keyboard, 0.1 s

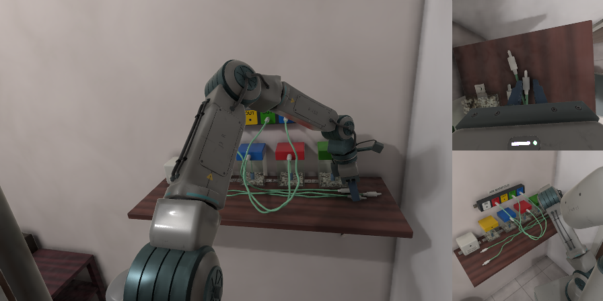R 344 438 710, 25 97 -2, -33 7 -94, 22. Camera 459, -4 33 94, 99 12 0

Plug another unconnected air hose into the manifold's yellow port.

> a1 f2 s2
